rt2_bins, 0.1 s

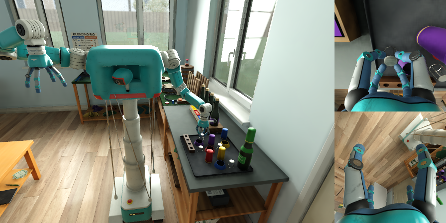R 367 -317 548, 0 0 -100, 0 100 0, 126, tips 0 -73 123, 72 0 123, 0 72 123, -72 0 123. L 77 518 46, -1 -1 -100, 70 71 -2, 31, tips 0 23 122, 21 0 123, 0 -22 122, -21 0 123. Base. Camera 1176 82 793, -89 14 -44, 14 99 2

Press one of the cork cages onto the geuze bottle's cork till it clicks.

0 128 128 128 128 128 128 0 128 128 128 128 128 128 128 128 128 128 128 128 128 128 128 128 128 128 207 128 126 128 128 128 128 128 129 128 129 128 128 128 128 128
